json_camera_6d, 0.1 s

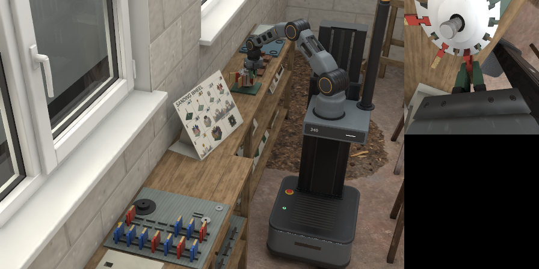R 282 -332 3021, 0 84 54, 95 -16 26, 10. Base. Camera 1437, 0 -85 -53
{"arm": {"position": [0.282, -0.332, 3.021], "rotation": [-0.305, -0.512, 0.803, 0.952, -0.161, 0.259], "gripper": 0.010}, "base": [0.000, 0.000, 0.000]}

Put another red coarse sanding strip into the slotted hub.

{"arm": {"position": [0.267, -0.316, 3.028], "rotation": [-0.113, -0.534, 0.838, 0.994, -0.060, 0.095], "gripper": 0.000}, "base": [0.000, 0.000, 0.000]}
